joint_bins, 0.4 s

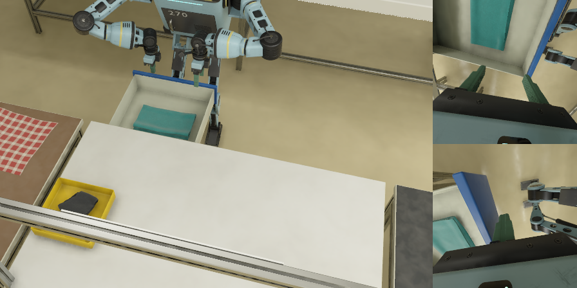R joints 101 40 -119 141 -129 78 21, 251 -159 772, 3 0 -100, -100 2 -3, 0. L joints 112 37 -95 130 75 -87 2, 386 121 903, 14 -1 -99, -99 2 -14, 80. Torso joints 419. Base. Camera 1906 535 2446, -60 -13 -79, -22 97 1

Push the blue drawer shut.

132 125 124 96 100 115 117 0 128 128 128 127 128 128 127 187 128 128 128 128
